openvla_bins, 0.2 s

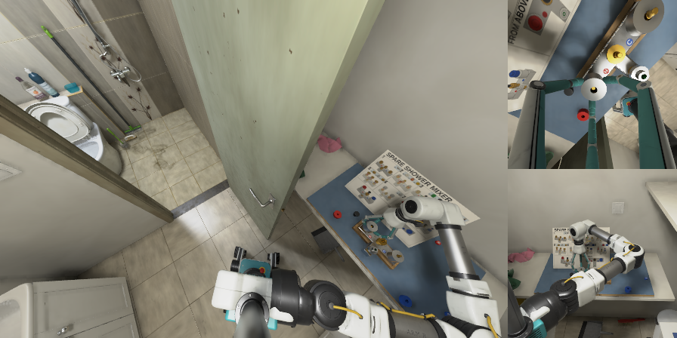R 587 284 839, 1 51 86, -77 55 -32, 44, tips 0 -25 198, 25 15 199, -27 15 199. Base. Camera 1830, -1 -51 -86

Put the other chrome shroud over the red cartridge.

128 133 136 128 128 128 42 128 128 128 128 129 128 128 128 128 128 128 128
